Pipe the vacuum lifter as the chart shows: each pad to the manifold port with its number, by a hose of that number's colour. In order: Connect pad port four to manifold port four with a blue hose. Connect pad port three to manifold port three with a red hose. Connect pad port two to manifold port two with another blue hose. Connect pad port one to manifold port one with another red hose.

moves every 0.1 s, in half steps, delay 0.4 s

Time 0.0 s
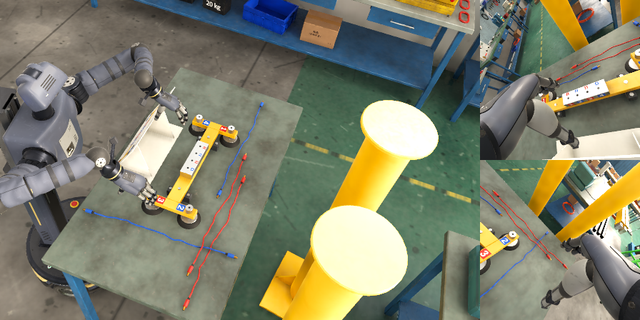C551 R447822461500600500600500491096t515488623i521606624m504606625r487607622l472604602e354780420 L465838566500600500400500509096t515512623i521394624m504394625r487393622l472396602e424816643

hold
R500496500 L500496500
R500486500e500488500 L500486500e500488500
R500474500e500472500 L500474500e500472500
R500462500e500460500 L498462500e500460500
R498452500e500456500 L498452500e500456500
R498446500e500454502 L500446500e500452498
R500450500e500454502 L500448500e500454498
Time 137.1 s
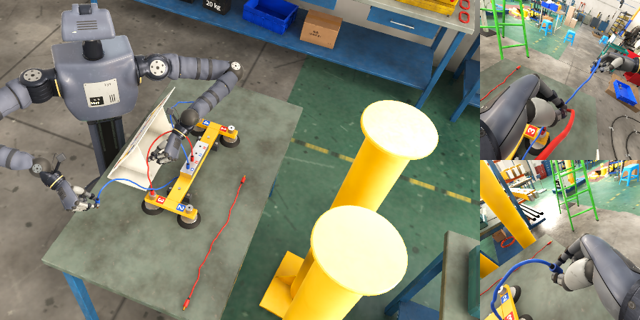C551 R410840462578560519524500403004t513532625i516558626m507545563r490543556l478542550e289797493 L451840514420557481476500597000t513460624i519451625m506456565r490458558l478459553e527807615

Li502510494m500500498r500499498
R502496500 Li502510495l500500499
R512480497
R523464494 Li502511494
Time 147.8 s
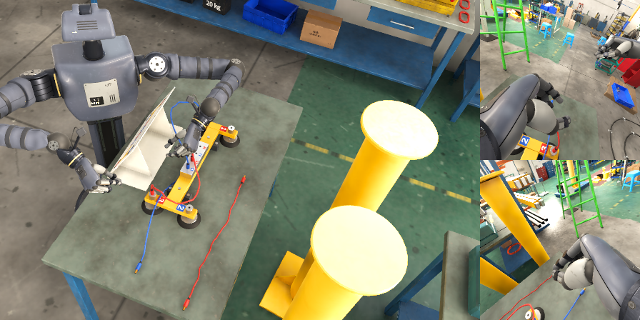C551 R434800456578560519524500403000t514537624i518548625m506544568r490541561l479540555e311772483 L471812504420557481477500597015t514475625i515433625m506457574r490460566l479461559e528802612

Ri500502500
Ri500502500
Ri500502500
Ri500502500
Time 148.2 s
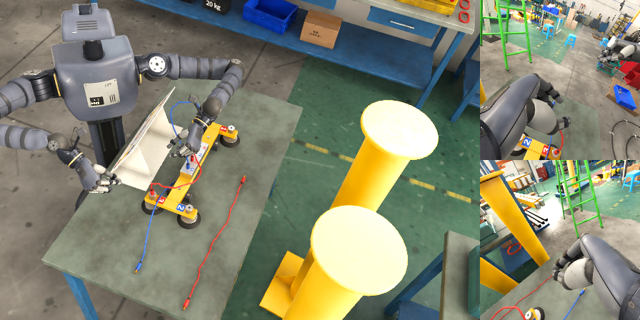C551 R434800456578560519524500403000t514537624i518548625m506544568r490541561l479540555e311772483 L472811504420557481477500597015t514475625i515433625m506457574r490460566l479461559e528803612

Ri500502500
Ri500502500
Ri500502500
Ri500502500
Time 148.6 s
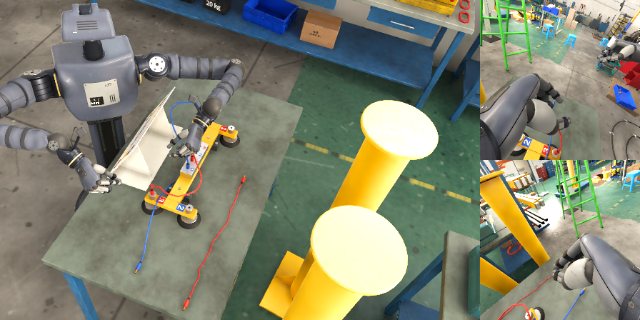C551 R434800456578560519524500403000t514537624i518548625m506544568r490541561l479540555e311772483 L472811504420557481477500597015t514475625i515433625m506457574r490460566l479461559e528803612

Ri500502500
Ri500502500
Ri500502500
Ri500502500 B501500505
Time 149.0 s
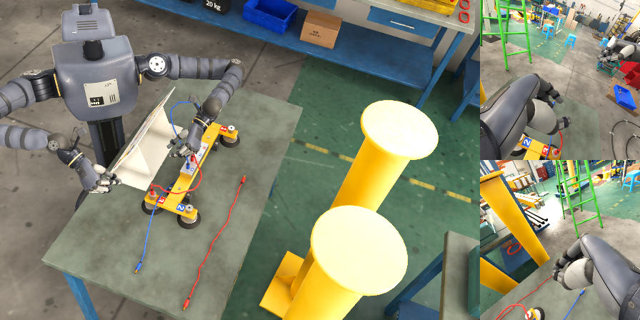C551 R434800456578560519524500403000t514537624i518548625m506544568r490541561l479540555e311772483 L472812504420557481477500597015t514475625i515433625m506457574r490460566l479461559e528803612

Ri500502500 B502500514
Ri500502500 B503500526
R504500500i500502500 L504500502 B504500537
Ri500502500 B505500547
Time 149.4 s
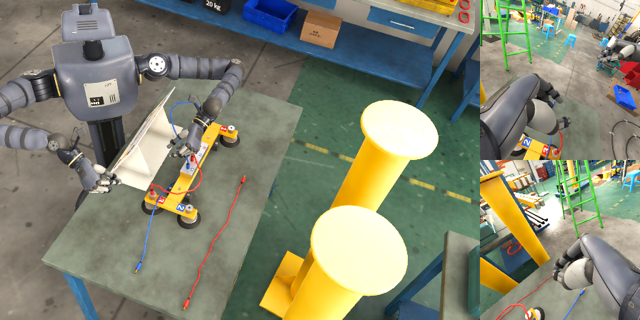C551 R434800456578560519524500403000t514537624i518548625m506544568r490541561l479540555e311772483 L472812504420557481476500597015t514475625i515433625m506457574r490460566l479461559e528803612

R504500502i500502500 B506500556
Ri500502500 B507500563
R502500502i500502500 B508501570
B509501575
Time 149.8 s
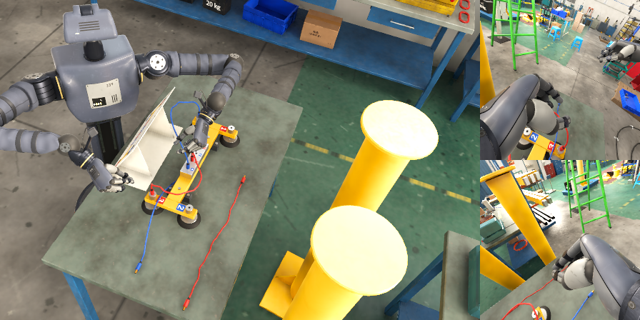C551 R446800459576560526532500405000t514537624i519548625m506544568r490541561l479540555e319772477 L480811510422557474468500595015t514475625i515433625m506457574r490460566l479461559e527802621

L502500502 B509501578
B509501578
L500500502500498500500 B509501579
B509501578
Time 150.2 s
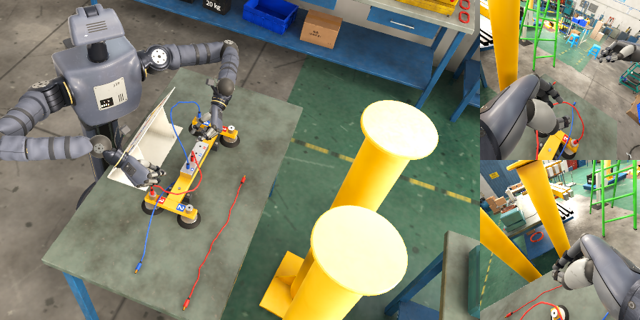C551 R473800471569560540550500413000t514537624i519548625m506544568r490541561l479540555e343772463 L496811527429557459450500587015t514475625i515433625m506457574r490460566l479461559e521802643

B508501575
B508501570
B508501564
B507501557
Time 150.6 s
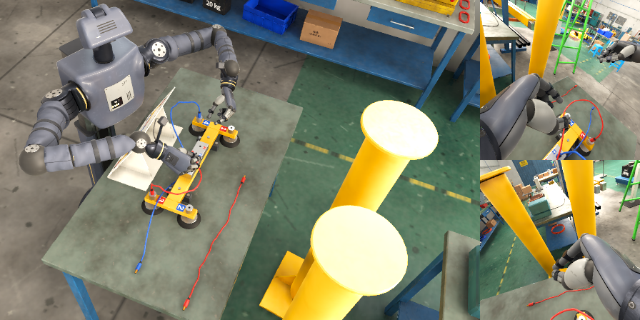C551 R504800493556560557571500430000t514537624i519548625m506544568r490541561l479540555e386772451 L512812554442557442429500570015t514475625i515433625m506457574r490460566l479461559e503802676

B505500548
B504500539
R496498498 L496498498 B503500529
L498498496500502500500 B502500518
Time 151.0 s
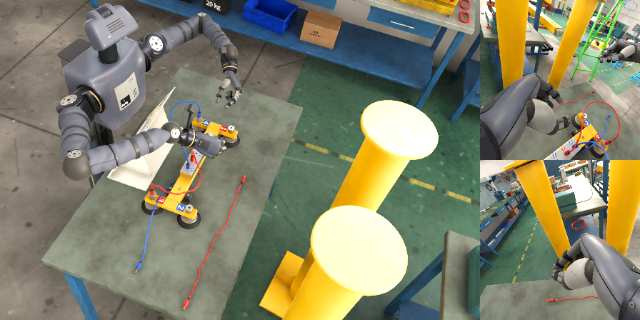C551 R522800513545560566582500443000t514537624i519549625m506544568r490541561l479540555e409772450 L519812574454557432417500556015t514475625i515433625m506457574r490460566l479461559e490802690

R498500496
L500500496
hold
hold
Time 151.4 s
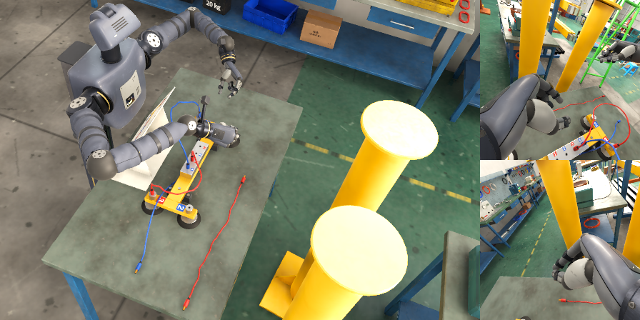C551 R530800526538560570588500452000t514537624i519549625m506544568r490541561l479540555e427772452 L520812586461557428412500547015t514475625i515433625m506457574r490460566l479461559e478802700

hold
L500500502
hold
hold
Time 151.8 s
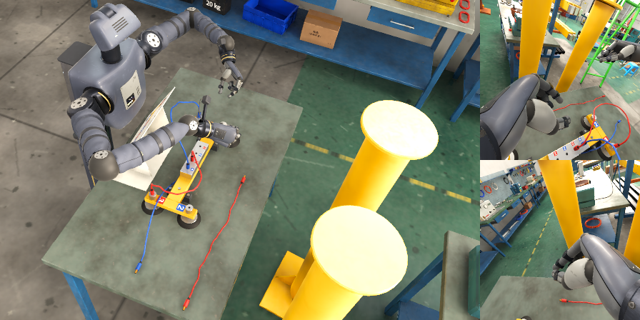C551 R530800526538560570588500453000t514537624i519549625m506544568r490541561l479540555e428772452 L520812586461557428412500548015t514475625i515433625m506457574r490460566l479461559e478803700

R496502496
R488512481506500503500t500501499i499504500m500500501
R477524464512498505500t500494500i499512502m500500503r500500502l500500502
R464540440519498510500t500487500i498521502m500500505r499501503l500499504
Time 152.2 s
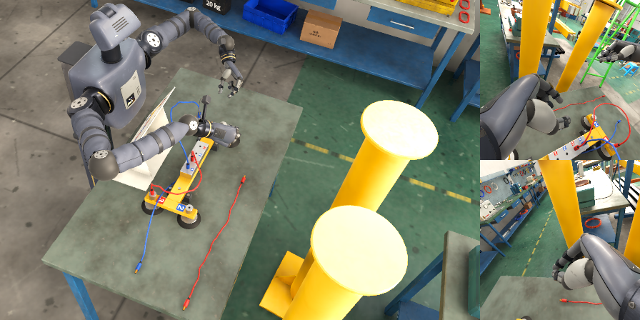C551 R530800526538560570588500453000t514537624i519549625m506544568r490541561l479540555e428772452 L520812586461557428412500548015t514475625i515433625m506457574r490460566l479461559e478802700

R453550423523498512500t500487501i497521501m500500505r499501503l500499504
R448556415525496512500t500492500i498512498r500500502
R446556414527496513500
R448558415527498513500r500499501
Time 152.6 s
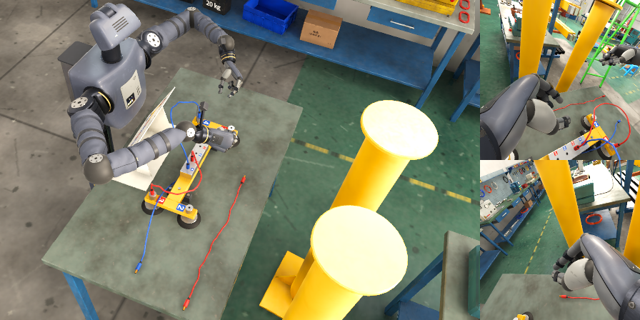C551 R526805519535556575588507454004t514531624i517558627m506543571r490541563l479540557e420777448 L521812586461557428412500548015t514475625i515433625m506457574r490460566l479461559e478802700

R448558417527496513500t500501500i499501500r500499501
R448558417525496512500
R448556415523496512500
R446556416519496512500
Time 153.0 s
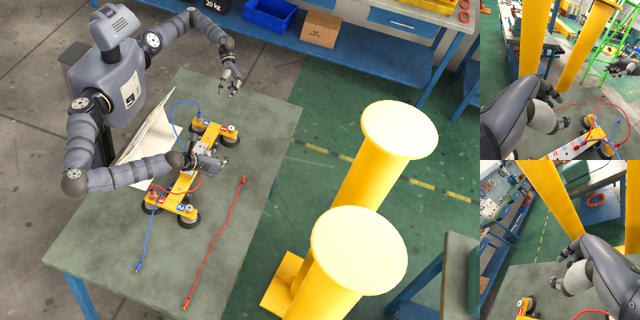C551 R515815503530545584588522458018t514524624i516570625m506544574r490541565l478539559e407785443 L520812586461557428412500548015t514475625i515433625m506457574r490460566l479461559e478802700

R444556420513496511500e460512502
R443556424503494512500e468502503
R443556428493492511500
R444552436481492510500
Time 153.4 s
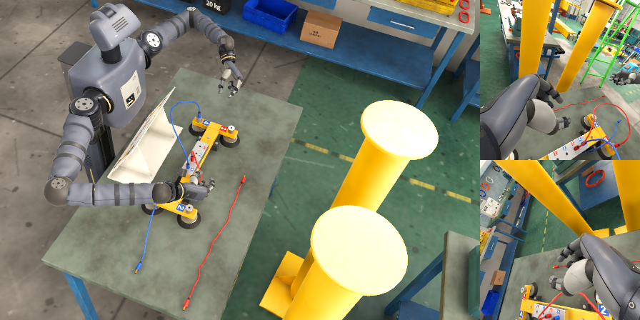C551 R502829483524530592585539465017t514525624i515571626m506544574r490540566l478539559e390797442 L520812586461557428412500548015t514475625i515433625m506457574r490460566l479461559e478802700

R451542447469492509500
R459532464463492506500t501501500
R468524477461492504500
R472520483461492504500
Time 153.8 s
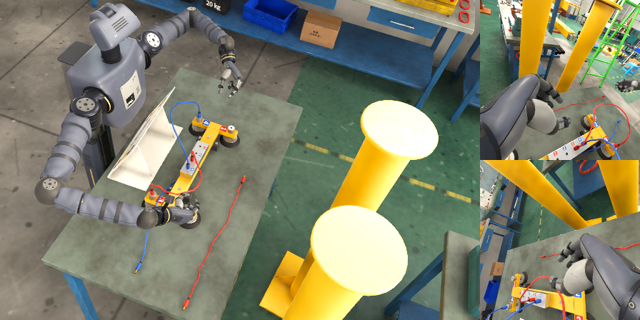C551 R490841467517536592584544467017t514525624i515571626m506544574r490540566l478539559e383797443 L520812586461557428412500548015t514475625i515433625m506457574r490460566l479461559e478802700

R473518485462494502500
R473518485462494502500
R473518485461492504500
R473520485461492504500
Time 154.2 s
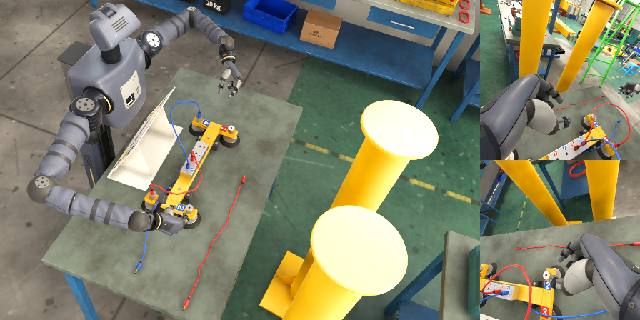C551 R483847461511557581584539462017t515525624i515571626m506544574r490540566l478539559e379796444 L520812586461557428412500548015t514475625i515433625m506457574r490460566l479461559e478802700

R473520485461492504500
R473520487461492504500
R473522487461492504500
R471522485461494504500
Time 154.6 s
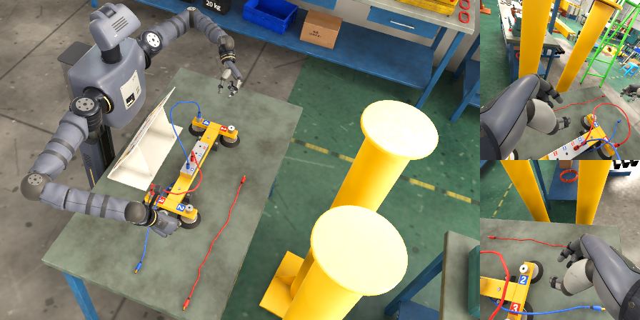C551 R476853456505580559585527456016t515526624i515571626m506544574r490540566l478539559e373795445 L520812586461557428412500548015t514475625i515433625m506457574r490460566l479461559e478802700

R471522485461494504500
R473524487461492504500
R473524487461492504500
R473524487461492506500
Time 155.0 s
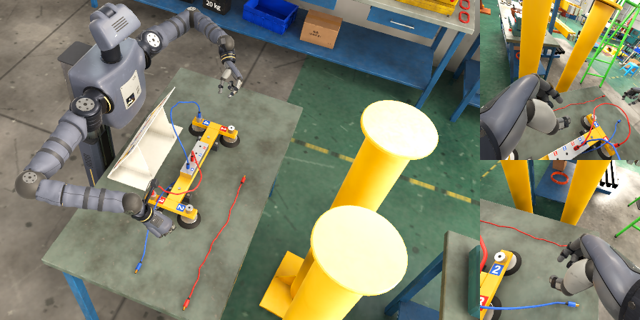C551 R470858452500594534587517454016t515526624i515571626m506544574r490540566l478539559e369795446 L520812586461557428412500548015t514475625i515433625m506457574r490460566l479461559e478802700

R471524487461494506500
R471524487461494506500
R471526485463492506500
R473526485463492506500
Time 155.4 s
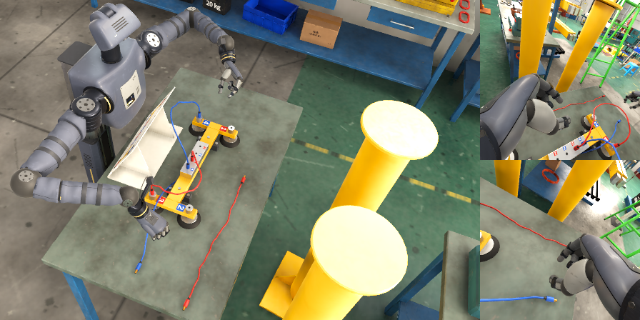C551 R463863448495600506589507455016t515526624i515571626m506544574r490540566l478539559e366795447 L520812586461557428412500548015t514475625i515433625m506457574r490460566l479461559e478802700

R473528485461494506500
R471536487461494506500
R471548487461492506500
R471568485463492504500
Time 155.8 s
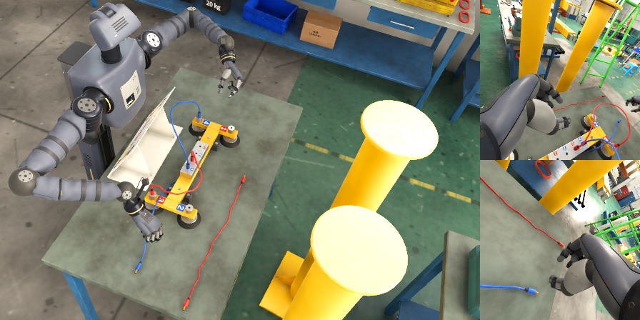C551 R458868444491598481591500459016t515526624i515571626m506544574r490540566l478539559e365794448 L520812586461557428412500548015t514475625i515433625m506457574r490460566l479461559e478802700

R472588483465494505500
R475600486470494503500e562540484
R481598488474494501500e572544487
R487574491480494502500
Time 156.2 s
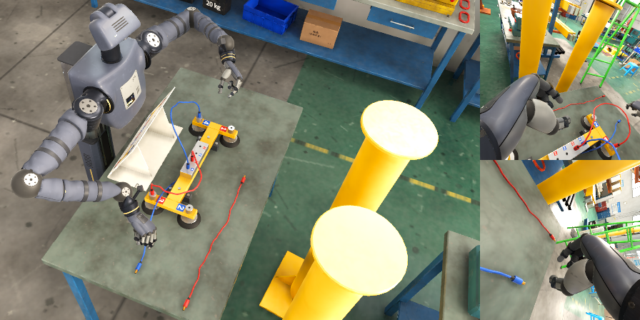C551 R452877440489588454593493464016t515526624i515571626m506544574r490540566l478539559e367796447 L520812586461557428412500548015t514475625i515433625m506457574r490460566l479461559e478802700

R488552495488496503500
R492526499
hold
hold
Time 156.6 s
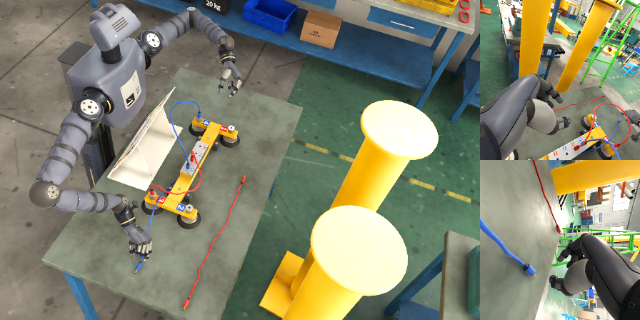C551 R447898436489575435595488471016t515526624i515571626m506544574r490540566l478539559e382805444 L520812586461557428412500548015t514475625i515433625m506457574r490460566l479461559e478803700

hold
R502516498500496500500
R502532496500492500500
R502538496500492500500
